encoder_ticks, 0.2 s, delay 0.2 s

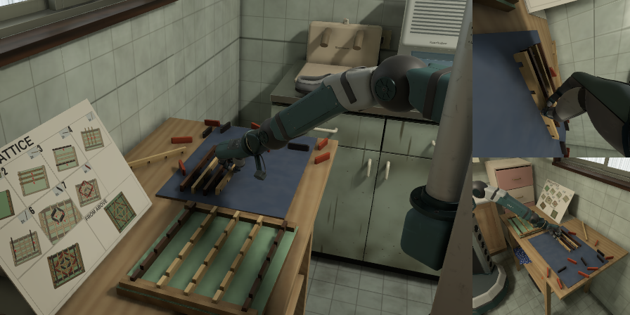R joints -91 82 48 -4 -42, 58 808 38, 39 39 -83, -54 83 14, 0, tips 15 36 125, 16 55 126, 6 43 74. Torso joints 694. Base. Camera -672 -101 662, 57 69 -45, 78 -63 1
1013,2982,2589,2002,1575,0,15,36,125,16,55,126,6,43,74,694,0,0,2048

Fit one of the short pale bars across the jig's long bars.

1006,2878,2700,1994,1572,0,17,48,121,18,45,122,6,43,69,694,0,0,2048
